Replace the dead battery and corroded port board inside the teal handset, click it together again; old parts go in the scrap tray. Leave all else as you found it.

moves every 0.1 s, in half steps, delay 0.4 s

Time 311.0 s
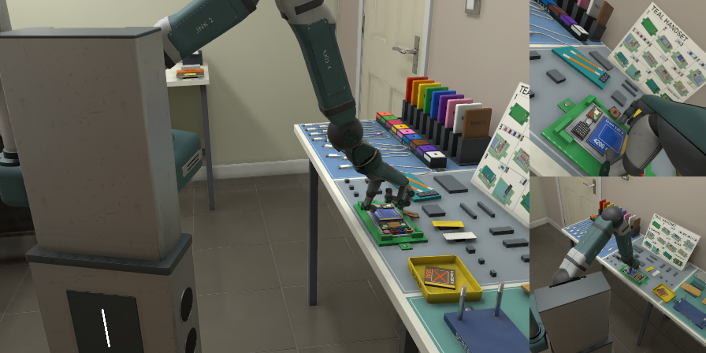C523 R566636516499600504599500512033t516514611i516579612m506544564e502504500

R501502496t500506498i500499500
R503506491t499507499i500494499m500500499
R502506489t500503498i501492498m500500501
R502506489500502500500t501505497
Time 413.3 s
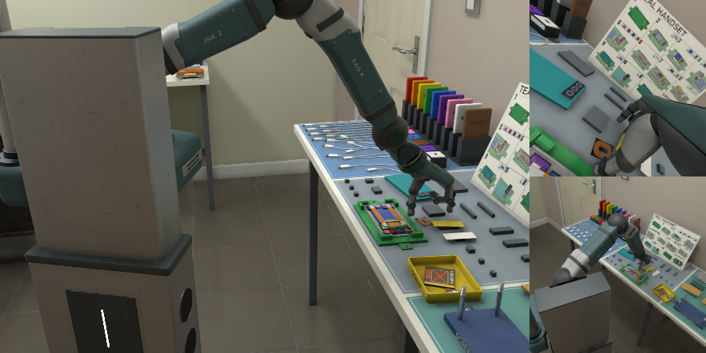C523 R591637515503600506600497507051t516502624i515591625m506544575e509515499

hold
R500500500500500500500
hold
hold
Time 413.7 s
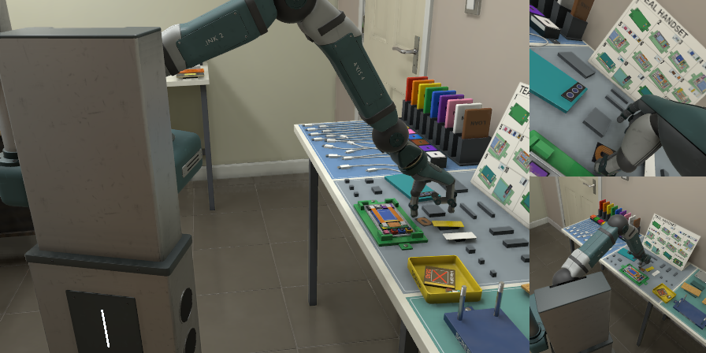C523 R593638516505600506600495508049t516503624i515590625m506544574e510516499

R500506500
R500512500
R500514500
R500512498
R504508497
R508502497
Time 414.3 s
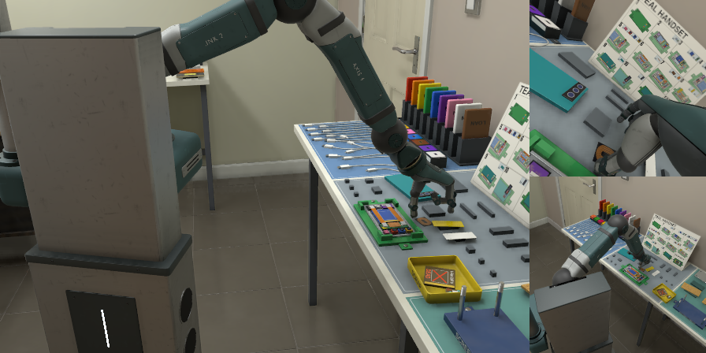C523 R593638516505600506600494508049t516503624i515590625m506544574e510516500

R509502494500502500500
R511502494t499501500
R511502494
R511502494t498502500
